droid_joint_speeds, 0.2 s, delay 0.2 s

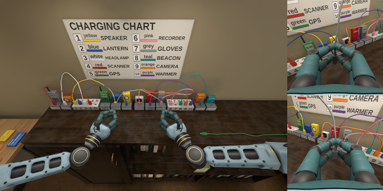R joints 66 56 -114 127 133 61 18, 489 -104 111, 92 37 -10, 38 -92 11, 0, tips 19 -3 131, 19 6 132, -19 14 131, -19 -13 131. L joints 35 66 -82 126 120 48 13, 492 155 113, 94 -34 -4, -34 -92 -21, 0, tips 19 5 129, 19 -5 130, -19 -11 131, -19 11 131. Torso joints 867. Base. Head 0 43. Camera 136 0 572, 73 0 -68, 0 -100 0

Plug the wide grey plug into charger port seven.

[-0.18, -0.56, 0.18, -0.31, 0.16, 0.68, -0.03, 1.00, 0.000, 0.000, 0.000, 0.000, 0.000, 0.000, 0.000, 0.000, 0.000, 0.000, 0.000, 0.000, -0.12, -0.52, 0.12, -0.14, 0.12, 0.58, -0.09, 1.00, 0.000, 0.000, 0.000, 0.000, 0.000, 0.000, 0.000, 0.000, 0.000, 0.000, 0.000, 0.000, 0.001, 0.000, 0.000, 0.00, 0.00, 0.00]
